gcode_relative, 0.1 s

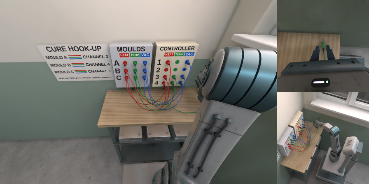R 413 -311 61, 5 -49 -87, -99 -12 1, 24. Base. Camera 8 145 538, 76 -4 -65, -6 -100 0

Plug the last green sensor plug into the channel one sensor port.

G91 G1 X-0.3 Y-4.0 Z-11.6 A0.0 B0.0 C0.2 S23.7
